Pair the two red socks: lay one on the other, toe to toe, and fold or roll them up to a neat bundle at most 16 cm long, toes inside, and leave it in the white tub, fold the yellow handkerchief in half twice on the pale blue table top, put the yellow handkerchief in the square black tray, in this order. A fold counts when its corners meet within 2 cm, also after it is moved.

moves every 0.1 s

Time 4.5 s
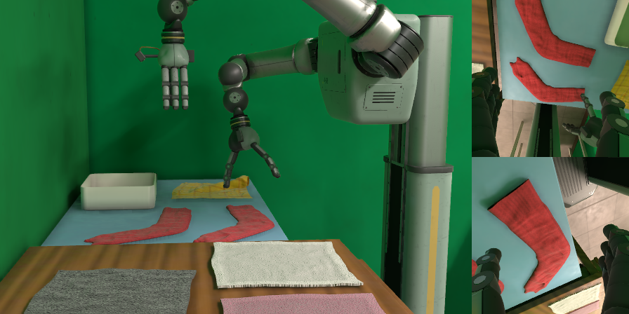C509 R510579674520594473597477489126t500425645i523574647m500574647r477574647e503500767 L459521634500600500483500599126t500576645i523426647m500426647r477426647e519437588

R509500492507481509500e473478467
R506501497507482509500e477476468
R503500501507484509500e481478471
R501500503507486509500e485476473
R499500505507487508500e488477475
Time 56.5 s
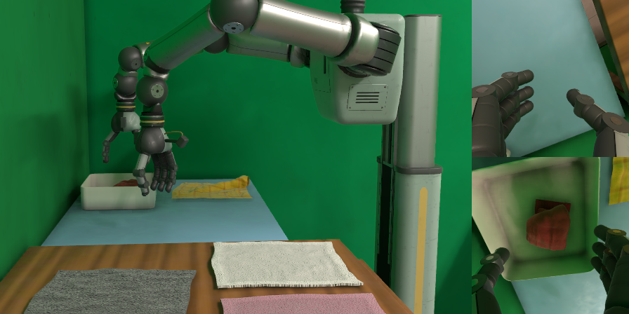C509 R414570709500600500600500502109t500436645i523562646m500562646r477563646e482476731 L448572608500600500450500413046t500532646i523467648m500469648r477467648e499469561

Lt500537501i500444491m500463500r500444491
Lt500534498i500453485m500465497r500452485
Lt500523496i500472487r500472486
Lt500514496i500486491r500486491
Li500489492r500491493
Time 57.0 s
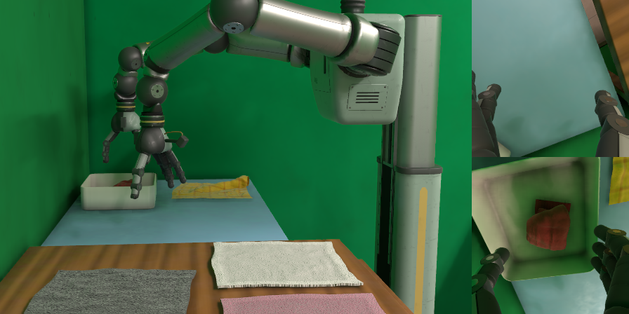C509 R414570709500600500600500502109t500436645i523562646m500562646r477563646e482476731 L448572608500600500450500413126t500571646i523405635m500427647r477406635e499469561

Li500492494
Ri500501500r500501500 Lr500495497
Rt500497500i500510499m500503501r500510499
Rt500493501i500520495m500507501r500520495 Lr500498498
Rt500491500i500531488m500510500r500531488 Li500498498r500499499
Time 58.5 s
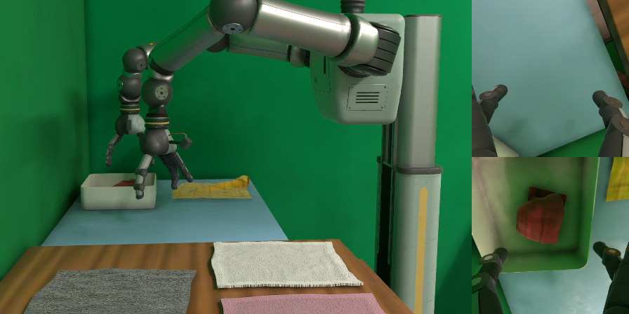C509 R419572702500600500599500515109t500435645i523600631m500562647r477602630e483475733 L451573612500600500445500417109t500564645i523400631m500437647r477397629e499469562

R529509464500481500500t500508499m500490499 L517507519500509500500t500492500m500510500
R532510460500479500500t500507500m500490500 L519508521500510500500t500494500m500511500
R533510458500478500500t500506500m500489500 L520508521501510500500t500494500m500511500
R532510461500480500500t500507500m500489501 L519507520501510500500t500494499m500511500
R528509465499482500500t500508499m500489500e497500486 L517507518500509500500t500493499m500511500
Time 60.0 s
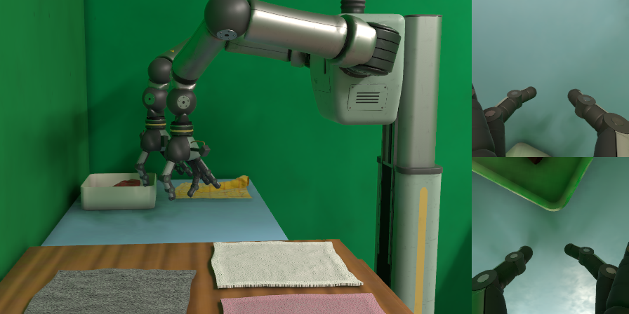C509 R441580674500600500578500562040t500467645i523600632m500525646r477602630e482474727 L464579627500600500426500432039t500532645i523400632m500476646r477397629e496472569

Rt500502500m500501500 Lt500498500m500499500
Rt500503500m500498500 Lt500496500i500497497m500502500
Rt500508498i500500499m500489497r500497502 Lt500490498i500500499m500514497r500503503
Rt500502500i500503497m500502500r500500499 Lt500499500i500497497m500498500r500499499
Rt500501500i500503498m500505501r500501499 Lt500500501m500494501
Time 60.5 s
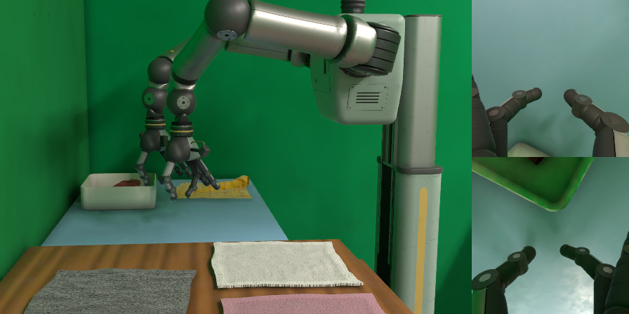C509 R441580674500600500578500562033t500471644i523598633m500522646r477601630e482474727 L464579627500600500426500432031t500527644i523402633m500479645r477399630e496472569

Ri500505496 Lt500502501i500493494 B500499495
Li500496496 B500498485
Ri500502498 Li500496496 B499496472
Li500499499 B499494461
Li500499499 B498493450
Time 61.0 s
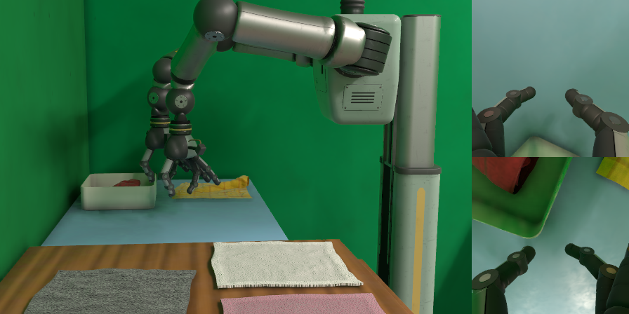C509 R444580689500600500584500554038t500471645i523601631m500527647r477602629e488474736 L462579641500600500420500440038t500529645i523397629m500473646r477397629e490472578

Ri500503497 B498492441
Ri500503497 B498490434
B498489429
R501499501 B497489426
B497490425
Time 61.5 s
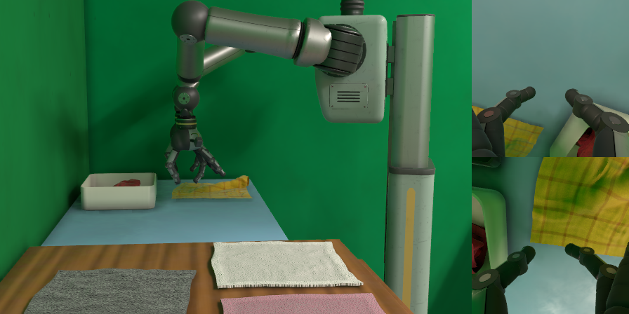C509 R459580733500600500595500530038t500471645i523600631m500527647r477602629e513474765 L464579681500600500407500463038t500529645i523398629m500473646r477397629e474472611

B497490427
B498490430
B498491435
B498492443
B498493452
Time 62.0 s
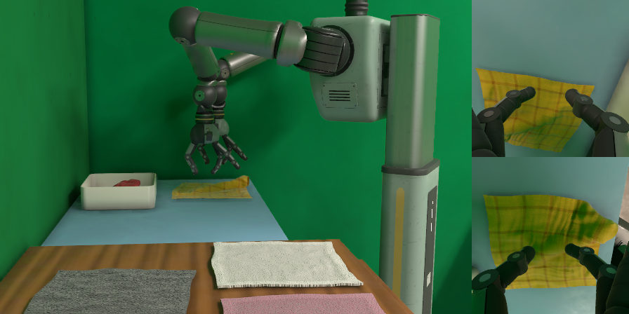C509 R483580768500600500600500506038t500471645i523600631m500527647r477602629e545474786 L475579716500600500401500487038t500529645i523398629m500473646r477397629e468472647

B499494462
B499496473
L500499498 B500498485
hold
hold
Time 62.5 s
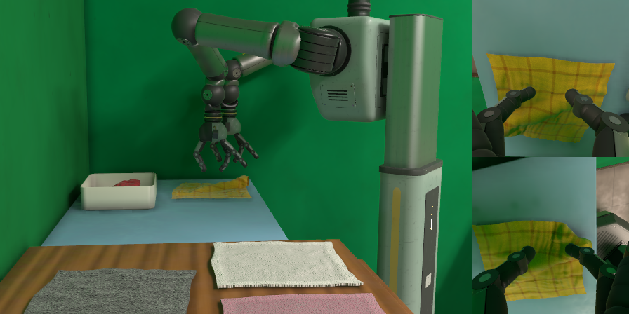C509 R491580776500600500600500499038t500471645i523600631m500527647r477602629e556474792 L480579725500600500400500494038t500529645i523398629m500473646r477397629e468472660

hold
hold
hold
R504500497502501502500t500498500m500502500 L501501500
R508502494505502503500t500496500m500504500 L500504499
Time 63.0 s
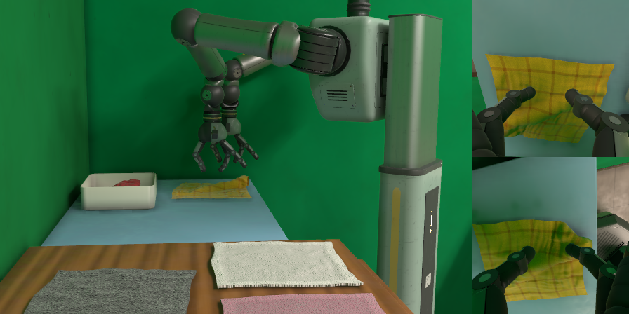C509 R492581775498600502600502498040t500470645i523600631m500528647r477602629e557474792 L480580725500600500400500494038t500529645i523398629m500473646r477397629e468472660

R513503490509504506500 L500508498
R518505486512506509500 L500511498
R521506484513507511500 L500513498
R522508484513507511500 L499513498
R521514484511505510500 L499516499
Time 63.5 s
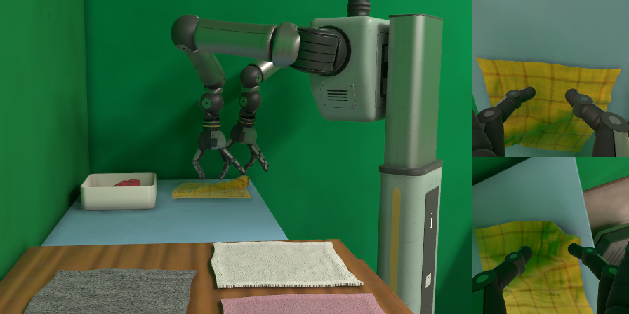C509 R502584768482595525597521490046t500467645i523600631m500531647r477602629e558474793 L479587724500600500400500494038t500529645i523398629m500473646r477397629e467476660

R519520485510503508500 L500518499
R513523489508502506500 L500519499
R507523492505501504500 L500519499
R499520497503500502500 L501517499
R491514501 L501514500
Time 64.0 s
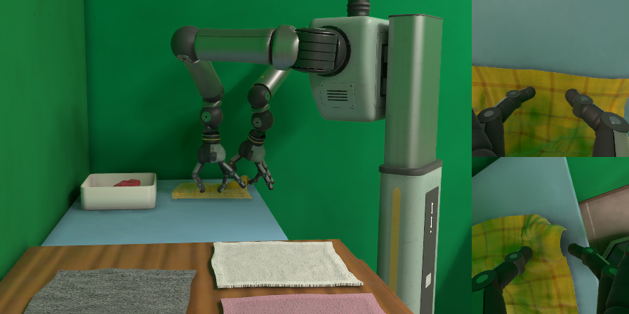C509 R505596765475590536595531491046t500467645i523600631m500531647r477602629e551483788 L479597724500600500400500494038t500529645i523398629m500473646r477397629e467483662

R487509503e493505494 L501511500
R486505503 L501509499
R489502502 L500506499
R494501502 L501503499
L501502499
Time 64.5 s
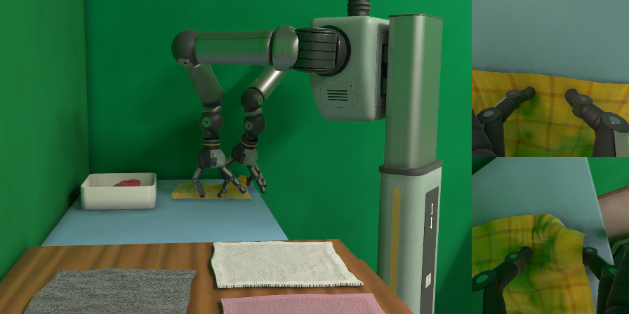C509 R499598766475590536595530491046t500467645i523600631m500531647r477602629e549485786 L479600724500600500400500494038t500529645i523398629m500473646r477397629e467486663

hold
Rm500501500
Lm500500501
hold
R500500502
R500500505501500499500
R499500509m500502500
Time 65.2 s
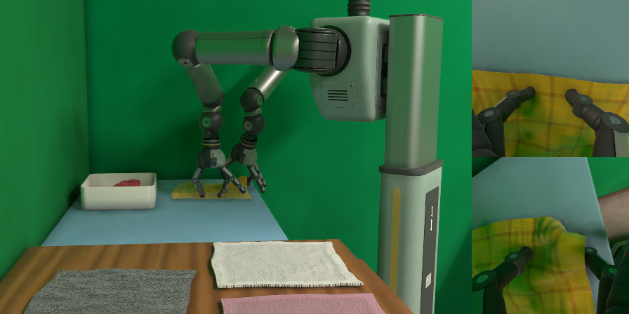C509 R499599768475590536595530491045t500467645i523600631m500530646r477602629e549485786 L479600724500600500400500494038t500529645i523398629m500473646r477397629e467486663

R499500513501501498500
R499500516501501497500
R499500516501500497500m500502501
R500500517502501497500
R502500517502501497500e505506505
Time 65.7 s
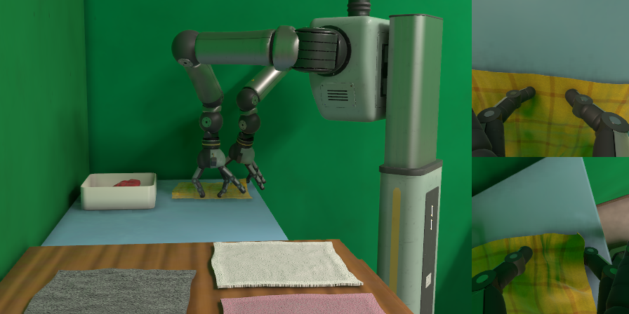C509 R498599777481590539596525490047t500467645i523600631m500531647r477602629e551485788 L479600724500600500400500494038t500529645i523398629m500473646r477397629e467486663

R504501517502501497500e507511508
R507501517502501497500e507508508
R511499516e509500508
R515497515501500499500e511497510
R514492510499500498500m500501500 Lm500500501
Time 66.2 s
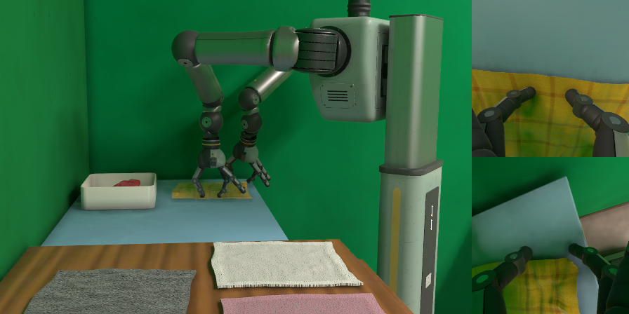C509 R504598786486590541597520489047t500467645i523600631m500532647r477602629e556486793 L479600724500600500400500494038t500529645i523398629m500473646r477397629e467486663

R509485507496500498500
R500478502491500497500m500499500
R490472498488499496500
R481472494487498495500 Lm500499501
R474476493487496495500
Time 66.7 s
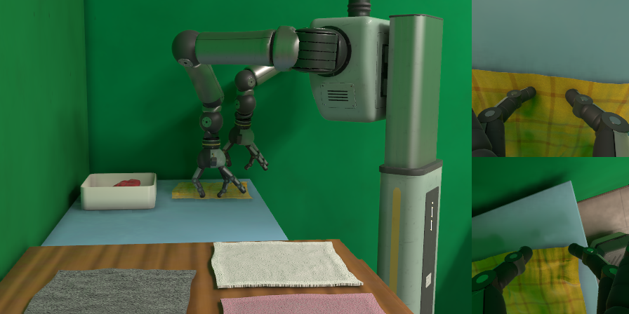C509 R499586785492597522599511488046t500467645i523600631m500531647r477602629e562479797 L479600724500600500400500494037t500529645i523398629m500474647r477397629e467486663

R468483491488493495500
R463488491490491495500
R462492490490491495500 Lm500498501
R465493491491491496500
R474495493494493498500
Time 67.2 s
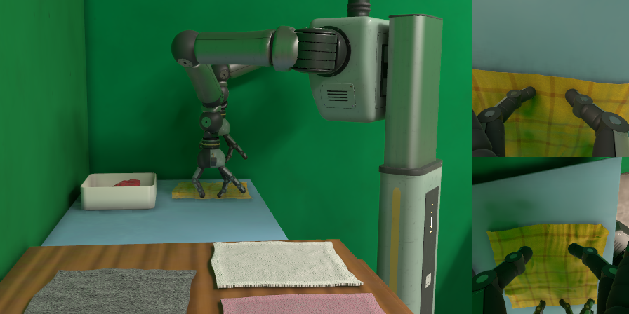C509 R480581780499600503600501503046t500467645i523600631m500531647r477602629e550479786 L479600724500600500400500494038t500529645i523398629m500473647r477397629e467486663

R485496496496496499500
R494498498
hold
L501502499
hold
R501500499t500501501i500502498m500498500 Lm500498501
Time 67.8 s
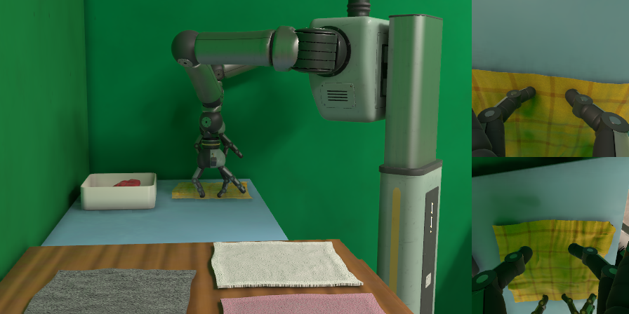C509 R477580779500600500600500505046t500467645i523600631m500531647r477602629e547480783 L479600724500600500400500494037t500529645i523398629m500473647r477397629e467486663

R501507499t500501500m500499499
R503517498500501500500t500504499m500492498r500499501
R504530497500502500500t500501500m500498500r500501500
R505539496500502500500t500501500m500499500
R504537496500502500500t500508499i500501499m500491498r500497502
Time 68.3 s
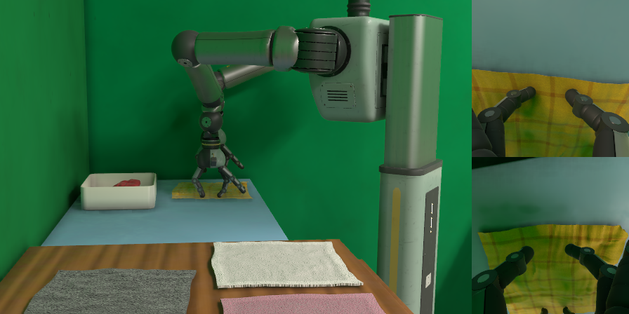C509 R479593778500600500600500503040t500469645i523599632m500527646r477603629e546487782 L479600724500600500400500494037t500529645i523398629m500473647r477397629e467486663

R502529498t500501500i500503497m500500501r500499500 Lm500497501
R501518499t500502500m500498500r500501499
R502509499t500499501m500504501r500502498
R501504499m500503501
Rm500504502r500504496
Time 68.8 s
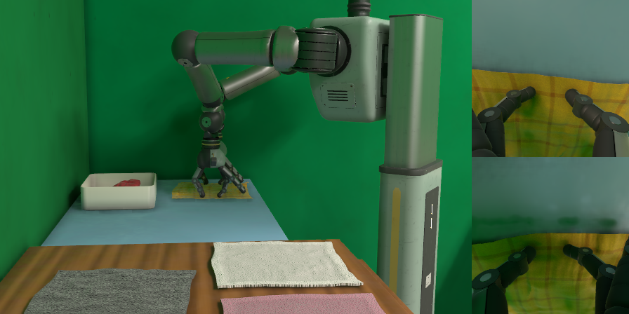C509 R479601778500600500600500502034t500472645i523599633m500524645r477598633e545493781 L479600724500600500400500494038t500529645i523398629m500473647r477397629e467486663

Rt500499501m500504502r500504496
Rt500498501m500505502r500507494
Rt500501500m500501501r500505496 Lt500499500m500501500
R502503499t500504500m500497501 Lt500495500m500505500
R502502499
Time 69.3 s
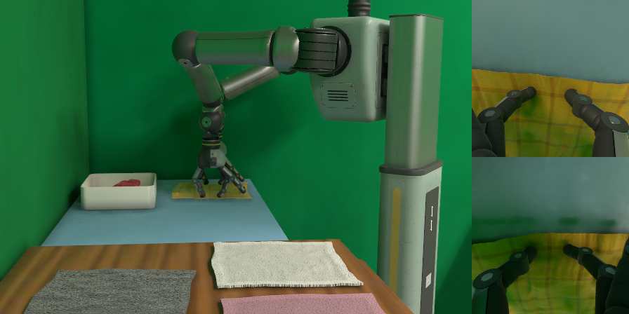C509 R479601777500600500600500502032t500474645i523599633m500524646r477602630e545493781 L479600724500600500400500494034t500527645i523398629m500475646r477397629e467486663

Rt500504500m500497501 Lt500495500m500505500
Rt500504500m500497501 Lt500495500m500505500
Rt500504500m500496501 Lt500495500m500504500
Rt500504500 Lt500495500m500504500
Rt500504500m500496500 Lt500495500m500504500
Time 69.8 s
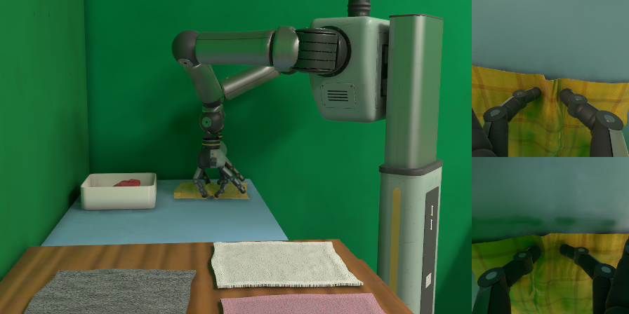C509 R479601777500600500600500502022t500479645i523599633m500519646r477602629e545493781 L479600724500600500400500494022t500521645i523398629m500481646r477397629e467486663

Rt500504500m500496500 Lt500496500m500504500
Rt500504500 Lt500496500m500504500
Rt500504501m500497501 Lt500496500m500504500
Rt500504500m500497501 Lt500496500m500504500
Rt500504500m500497501 Lt500496501m500504501
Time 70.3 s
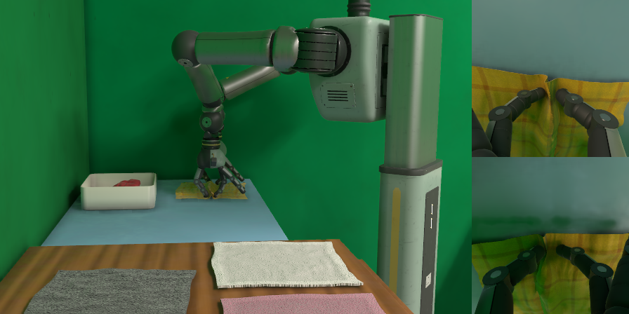C509 R479601777500600500600500502013t500484645i523599633m500514646r477602629e545493781 L479600724500600500400500494011t500516644i523398629m500487646r477397629e467486663

Rt500505500m500496500 Lt500496501m500504501
Rm500496500 Lt500496500m500504500
Rt500504500m500496500 Lt500495500m500505500
Rt500504500 Lt500495500m500505500
Rt500504500m500496500 Lm500505500
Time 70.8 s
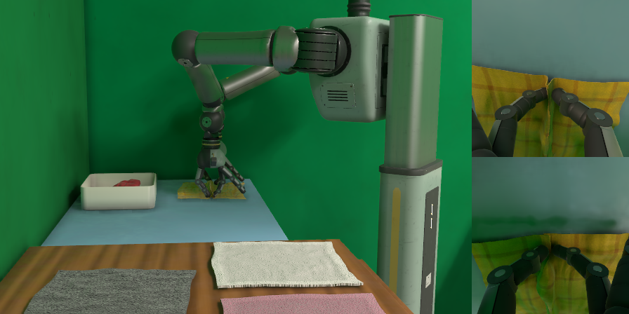C509 R479601777500600500600500502004t500489645i523599633m500510646r477602629e545493781 L479600724500600500400500494001t500511645i523398629m500492647r477397629e467486663

Rt500504500 Lm500505500
Rt500505500m500496500 Lt500496499m500506498r500501500
Rt500499500m500495500 Lt500490496i500504504m500515493r500504503
Rt500499500 Lt500484492i500506505m500523487r500506505
Rt500505498m500495498 Lt500482492i500506505m500525486r500506505
Rt500512495i500501499m500487493r500497502 Li500506505r500506505
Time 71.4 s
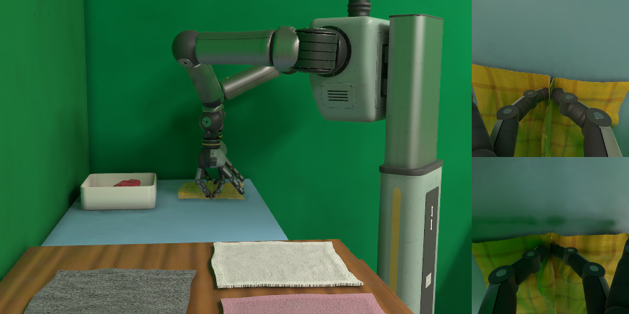C509 R479601777500600500600500502001t500489645i523599633m500507647r477602629e545493781 L479600724500600500400500494000t500510645i523403634m500493647r477403633e467486663

Rt500513495i500500499m500485492r500496503 Lt500483492i500506505r500506505
Rt500503497i500501499m500495496r500498501 Li500507505r500507504
R503502500t500487500m500513500r500502498 Lr500507504
Rt500478500m500523501r500504497 Li500504502r500507504
R502502499t500476501i500504496m500525502 Li500505503r500507504
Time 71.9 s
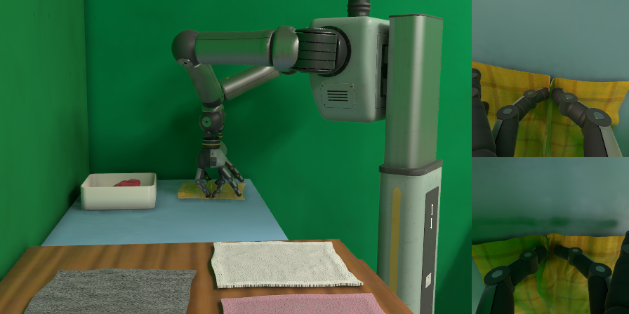C509 R479601778500600500600500502015t500484644i523596635m500516645r477601630e545493781 L479600724500600500400500494000t500510645i523411640m500493647r477412640e467486663

R501502499t500477500m500519501 Li500506503r500507504
Rt500482499m500515501 Li500506503r500507504
Rt500488499m500513501 Li500505502r500506503
Rt500490500m500514502 Li500505502
Rm500514503 Li500505502
